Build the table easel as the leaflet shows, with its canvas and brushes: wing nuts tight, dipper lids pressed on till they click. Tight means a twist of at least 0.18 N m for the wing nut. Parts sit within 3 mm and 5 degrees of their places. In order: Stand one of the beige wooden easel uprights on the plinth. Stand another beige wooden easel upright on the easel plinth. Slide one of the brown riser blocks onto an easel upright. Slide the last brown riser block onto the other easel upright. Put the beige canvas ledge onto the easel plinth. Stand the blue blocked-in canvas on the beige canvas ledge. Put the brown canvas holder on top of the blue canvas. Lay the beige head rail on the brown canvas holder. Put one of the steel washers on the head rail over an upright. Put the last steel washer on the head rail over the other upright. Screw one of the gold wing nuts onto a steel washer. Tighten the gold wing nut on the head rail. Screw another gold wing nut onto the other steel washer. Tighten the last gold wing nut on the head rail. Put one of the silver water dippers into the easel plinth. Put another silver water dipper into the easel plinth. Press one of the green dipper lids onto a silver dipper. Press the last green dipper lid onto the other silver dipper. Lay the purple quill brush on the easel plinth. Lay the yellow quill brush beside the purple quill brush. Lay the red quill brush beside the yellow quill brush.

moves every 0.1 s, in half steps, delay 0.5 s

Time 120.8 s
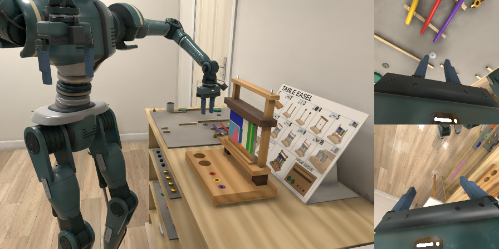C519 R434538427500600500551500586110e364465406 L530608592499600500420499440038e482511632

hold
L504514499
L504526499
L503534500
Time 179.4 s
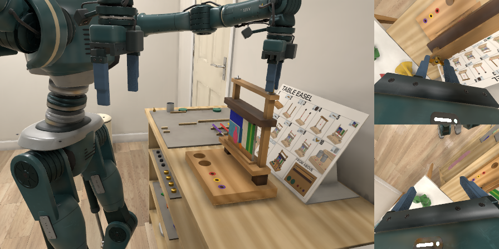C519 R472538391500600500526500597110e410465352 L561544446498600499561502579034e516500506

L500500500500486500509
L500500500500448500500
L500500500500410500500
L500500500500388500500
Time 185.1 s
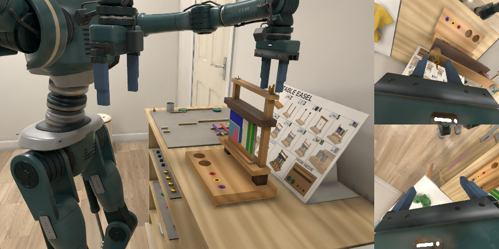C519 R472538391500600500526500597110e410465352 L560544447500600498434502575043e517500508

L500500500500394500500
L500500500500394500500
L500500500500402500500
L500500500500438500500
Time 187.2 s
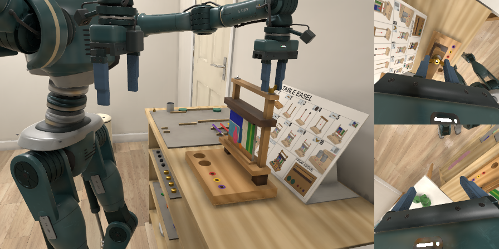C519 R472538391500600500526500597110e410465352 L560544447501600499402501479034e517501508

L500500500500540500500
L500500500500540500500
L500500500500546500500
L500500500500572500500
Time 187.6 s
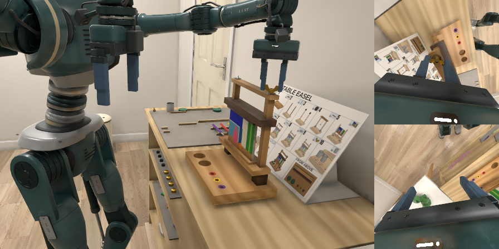C519 R472538391500600500526500597110e410465352 L561544447500600498413502550034e517501508

L500500500501602499500
L500500500501618499500
L500500500500622500500
L500500500501620501500
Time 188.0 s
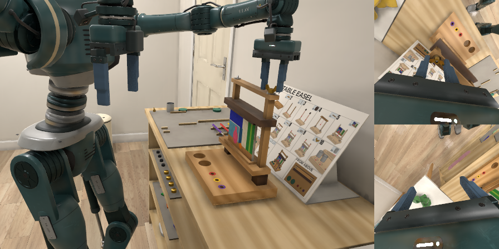C519 R472538391500600500526500597110e410465352 L561544447500600498433502574034e517501508

L500500500503612500500
L500500500501570499500
L500500500501528499500
hold
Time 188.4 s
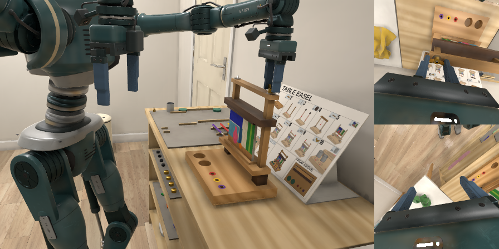C519 R472538391500600500526500597110e410465352 L561544446499600498501502600034e516501507

hold
L501500501500496500514
L501500501500486500509
L499500501501452499500
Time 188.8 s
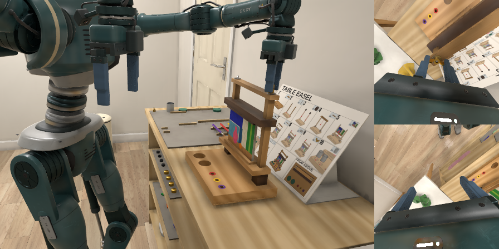C519 R472538391500600500526500597110e410465352 L560545446498600499561502579034e516501506

L499500501501418499500
L500500500500398500500
L500500500500392500500
L499500499500390500500
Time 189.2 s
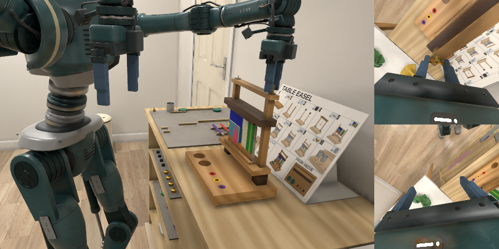C519 R472538391500600500526500597110e410465352 L561544446498600499560503580042e516501506

L500500500500390500500
L500500500500390500500
L500500500500390500500
L500500500499390499500
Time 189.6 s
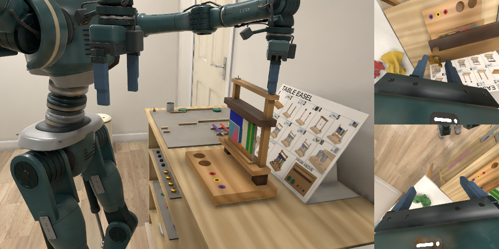C519 R472538391500600500526500597110e410465352 L560545447499600498493502600043e516501507

L500500500499390499500
L500500500500390500500
L500500500500390500500
L500500500500390500500
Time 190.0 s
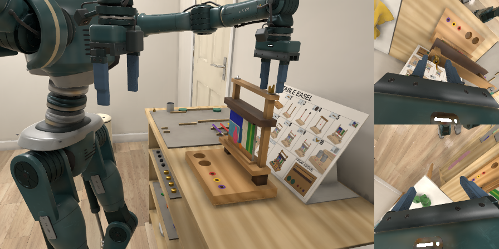C519 R472538391500600500526500597110e410465352 L560545446500600498430501571043e516500507

L501500501500390500500
L500500500500390500500
L500500500500390500500
L501500499499390499500
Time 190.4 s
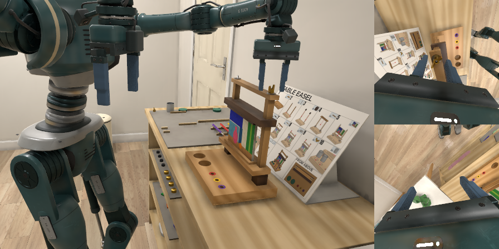C519 R472538391500600500526500597110e410465352 L560545446501600499400501497043e516500508

L501500499499390499500
L500498500500390500500
L500498500500390500500
L500500500500390500500e500508492
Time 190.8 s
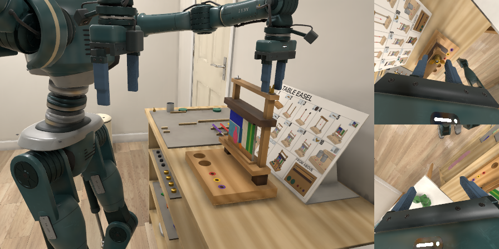C519 R472538391500600500526500597110e410465352 L560545447501600501434501425043e516500507

L500500500500398500500
L499502501500436500500
L500500500500476500500
hold
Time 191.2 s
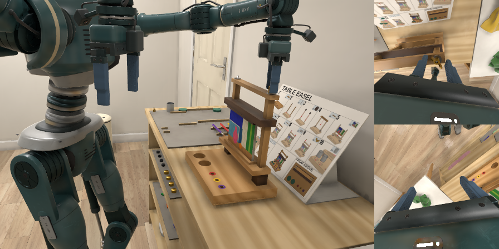C519 R472538391500600500526500597110e410465352 L561544446501600501519501402043e516500506

L500500500
L500500500500502500463
hold
L500500500500500500500
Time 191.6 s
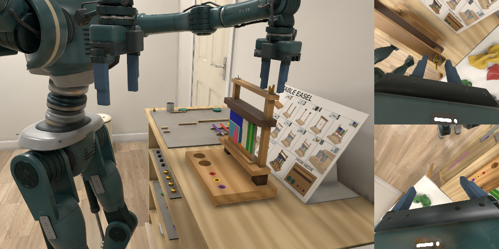C519 R472538391500600500526500597110e410465352 L561544447500600502564501423043e516501505

hold
hold
hold
L500500500500508500500
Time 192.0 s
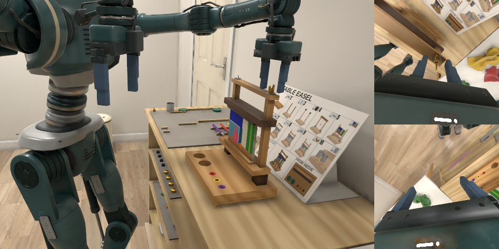C519 R472538391500600500526500597110e410465352 L561544447499600501563501423030e516501505

L500500500500546500500
L500500500500586500500
L501500501500606500500
L501500501500610500500
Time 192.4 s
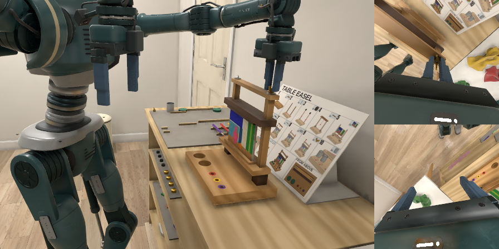C519 R472538391500600500526500597110e410465352 L561544447500600501564501423014e516501505

L500500500500610500500
L500502500500610500500
L500500500500612500500
L500500500500608500500
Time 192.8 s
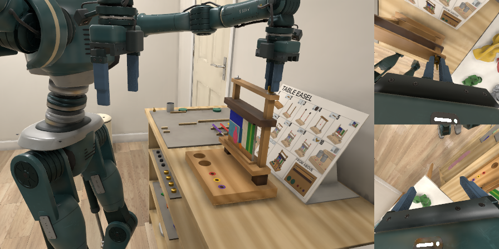C519 R472538391500600500526500597110e410465352 L561544446500600501515501401013e516501506

L500500500500588500500
L500500500500564500500
L499500499500552500500
L499500499501550499500
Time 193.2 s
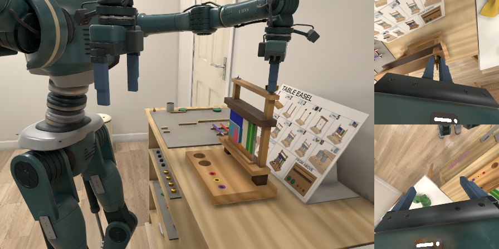C519 R472538391500600500526500597110e410465352 L561544446501600500439501421013e516501507

L500500500500550500500
L500500500500552500500
L500500500500552500500
L500500500500550500500
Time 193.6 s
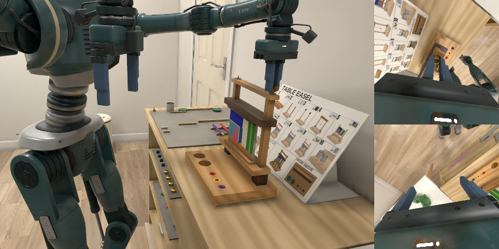C519 R472538391500600500526500597110e410465352 L561544446501600499409501460013e516501507

L500500500500550500500
L500500500500550500500
L500500500500538500500
L500500500500526500500
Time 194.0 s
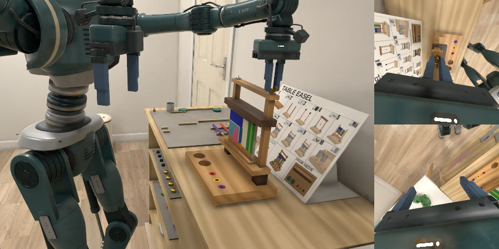C519 R472538391500600500526500597110e410465352 L561544446501600499400501496013e516501507

L500500500500490500500
hold
hold
hold
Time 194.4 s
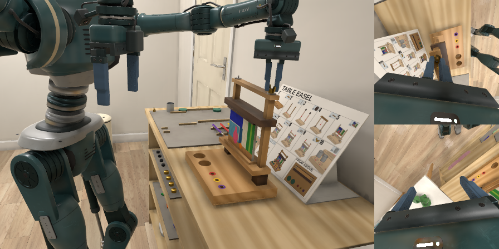C519 R472538391500600500526500597110e410465352 L561544446500600498405501532013e516501507

hold
L500500500500498500537
hold
L500500500500500500500
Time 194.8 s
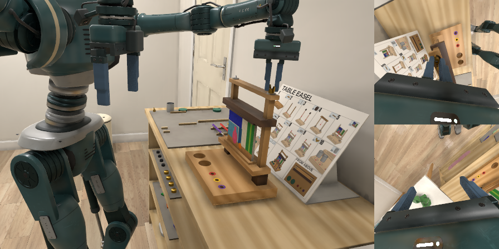C519 R472538391500600500526500597110e410465352 L561544446500600498404501529013e516501507

hold
hold
hold
hold
hold
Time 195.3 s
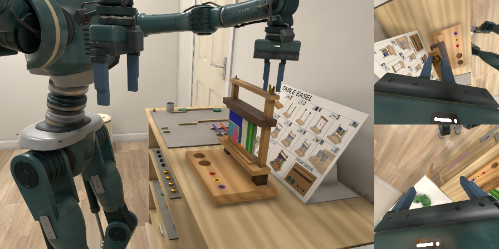C519 R472538391500600500526500597110e410465352 L561544446500600498404501528031e516501507

L500486500
L500460500
L500446506500498500500
L500452517500494500500
L503468538500488500500
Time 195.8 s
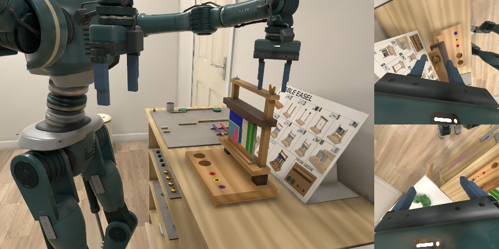C519 R472538391500600500526500597110e410465352 L561544446500600498404501528050e516501507

L506482567500484500500
L507496591500480500500
L505508603501480501500
L505518606501480501500
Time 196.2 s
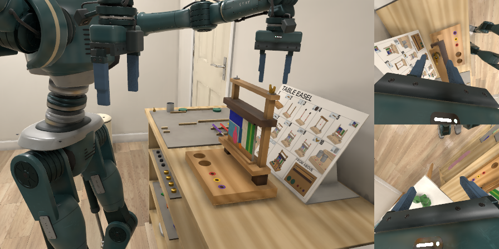C519 R472538391500600500526500597110e410465352 L561536447500600498404501527050e516496507

L505524606500482503500
L505528606499482501500
L505532603500482500500
L505532603501480501500
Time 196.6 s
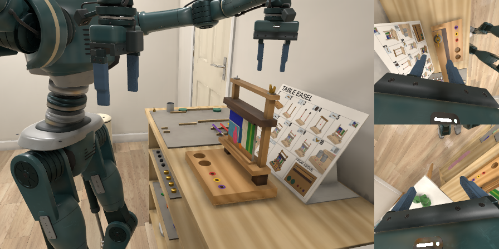C519 R472538391500600500526500597110e410465352 L562534465501600498401501513050e518497525

L502534603501480501500
L501538602501480501500
L501540602500478500500
L499542600500478500500
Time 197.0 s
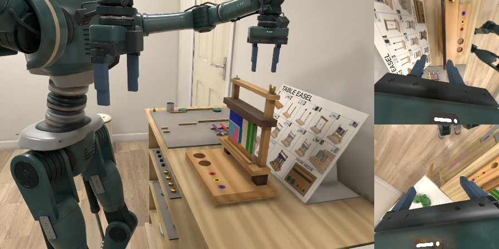C519 R472538391500600500526500597110e410465352 L563539485501600498400501501050e516501546

L497544598500478500500
L495542585501480501500
L496532565501484501500
L498520538500488500500
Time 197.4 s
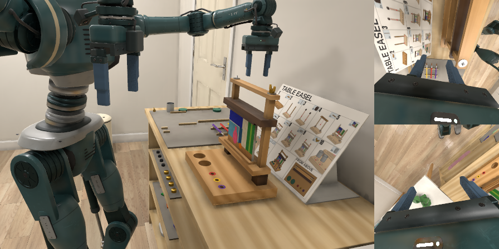C519 R472538391500600500526500597110e410465352 L563546507500600499401500486050e510506563

L498510516
hold
hold
hold
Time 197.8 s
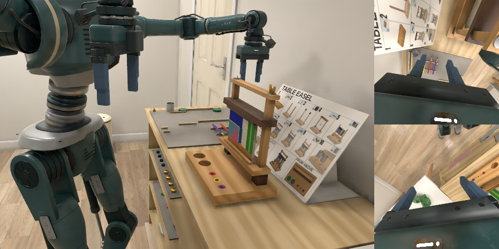C519 R472538391500600500526500597110e410465352 L563556528500600499405500469050e503509574

hold
hold
L501498499
hold
hold
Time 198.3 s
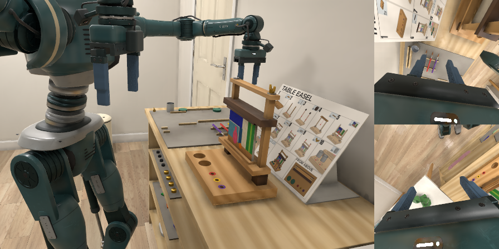C519 R472538391500600500526500597110e410465352 L562557530500600499406500467050e502510575

hold
B500500503
B500500513
B500500528
B500500543
B499501555
B499501564
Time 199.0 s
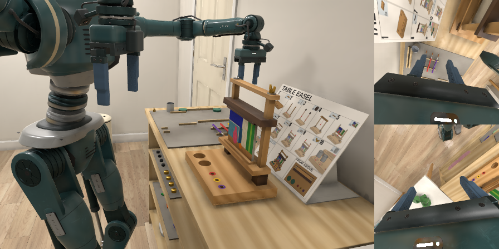C519 R472538391500600500525500597110e410465352 L562557531501600499406500467050e502510575

B499500570
B500500573
B500500573
B500501570
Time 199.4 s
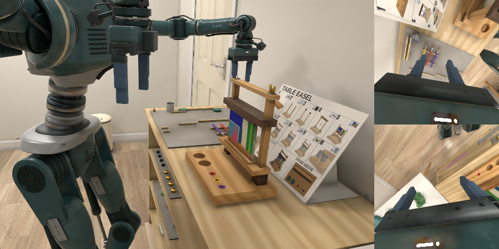C519 R481538398500600500514500599110e424465352 L555557548501600499410500456050e489510585

B499501562
B499501553
B500500541
B500500528
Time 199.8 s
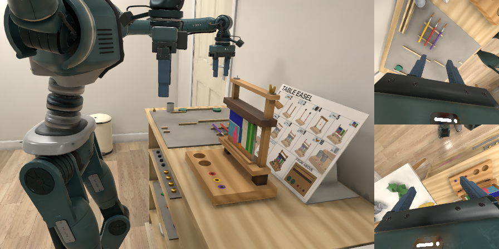C519 R498538416500600500490500599110e450465357 L533557579501600499424500436050e463510599

B500500513
hold
hold
hold
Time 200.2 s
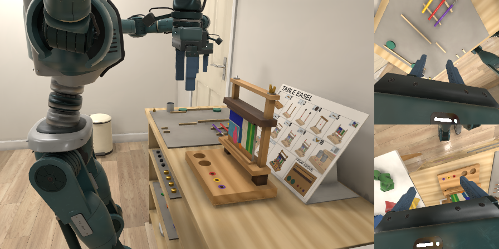C519 R504538429500600500476500597110e469465365 L517557595501600499433500426050e442510605

hold
L500500500
hold
hold
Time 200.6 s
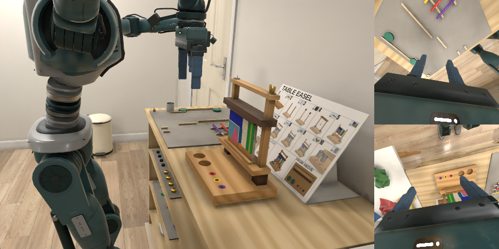C519 R505538431500600500474500597110e471465366 L514557597501600499435500424050e439510606

L496512510500492500500
L490526524500484500500
L484544538500474500500
L479556548500468500500
L473564556500466500500
L471566559500466500500
